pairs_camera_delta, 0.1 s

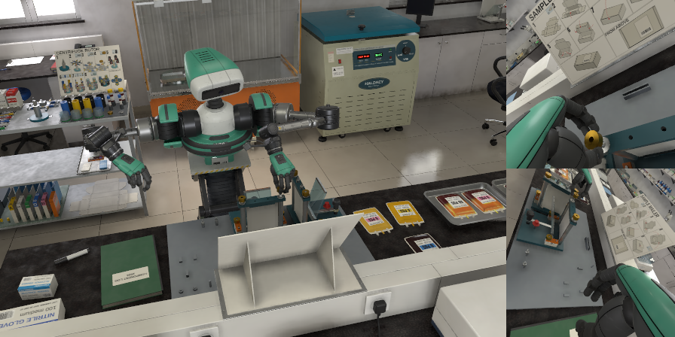R -412 63 1593, 5 85 53, 95 13 -29, 35, tips 15 22 125, 24 71 125, 7 72 125, -10 40 66, -21 39 59. L 102 76 1666, 6 85 52, -45 -45 77, 21, tips 15 -28 124, 23 -63 125, 6 -64 125, -10 -43 56, -22 -42 51. Base. Camera 1187, -4 -85 -52

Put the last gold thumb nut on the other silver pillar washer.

R: position x=+0 y=+0 z=+0 grip=+1 thumb thumb_x=+0 thumb_y=+0 thumb_z=+0 index index_x=+0 index_y=+0 index_z=+0 middle middle_x=+0 middle_y=+0 middle_z=-1 ring ring_x=+0 ring_y=+0 ring_z=+0 little little_x=+1 little_y=+0 little_z=-1 | L: position x=+1 y=+2 z=+3 grip=-15 thumb thumb_x=+1 thumb_y=-10 thumb_z=-2 index index_x=-1 index_y=+5 index_z=-1 middle middle_x=+0 middle_y=+4 middle_z=-1 ring ring_x=+0 ring_y=+0 ring_z=+0 little little_x=+1 little_y=+1 little_z=+1 | base forward=+0 left=+0 turn_left=+0.0
